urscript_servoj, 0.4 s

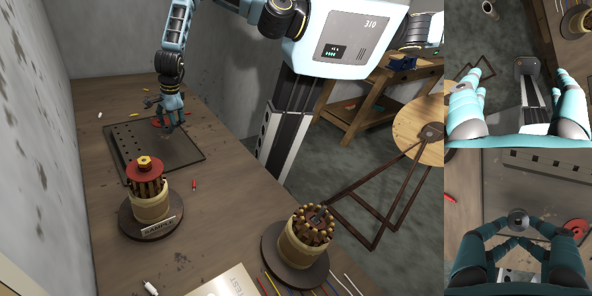R joints 60 127 -103 116 -90 48 -52, 160 -554 940, 0 -1 -100, -77 -64 0, 28, tips 19 -22 130, 19 23 131, -19 7 127, -19 -7 127. L joints 121 43 -94 104 -64 101 -27, 421 150 1259, 0 0 -100, 0 -100 0, 112, tips 19 66 131, 19 -66 131, -19 -66 131, -19 66 131. Torso joints 808. Base. Camera 819 -469 1390, -76 13 -63, 7 99 11
servoj([1.0398, 2.2168, -1.8024, 2.0303, -1.5655, 0.8390, -0.9151]) # right
rq_move(191) # right
set_thumb([0.019, -0.022, 0.130]) # right
set_index([0.019, 0.023, 0.131]) # right
set_middle([-0.019, 0.007, 0.127]) # right
set_ring([-0.019, -0.007, 0.127]) # right
servoj([2.1085, 0.7495, -1.6337, 1.8077, -1.1174, 1.7660, -0.4796]) # left
rq_move(0) # left
set_thumb([0.019, 0.066, 0.131]) # left
set_index([0.019, -0.066, 0.131]) # left
set_middle([-0.019, -0.066, 0.131]) # left
set_ring([-0.019, 0.066, 0.131]) # left
set_torso([0.808])
set_base([0.000, 0.000, 0.0000])

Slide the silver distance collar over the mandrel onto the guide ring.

servoj([1.0497, 2.0671, -1.5864, 2.2173, -1.6693, 1.0361, -0.5313]) # right
rq_move(225) # right
set_thumb([0.019, -0.011, 0.127]) # right
set_index([0.019, 0.005, 0.126]) # right
set_middle([-0.019, 0.007, 0.126]) # right
set_ring([-0.019, -0.005, 0.126]) # right
servoj([2.1089, 0.7504, -1.6331, 1.8083, -1.1164, 1.7661, -0.4793]) # left
set_base([0.000, 0.000, -0.0001])
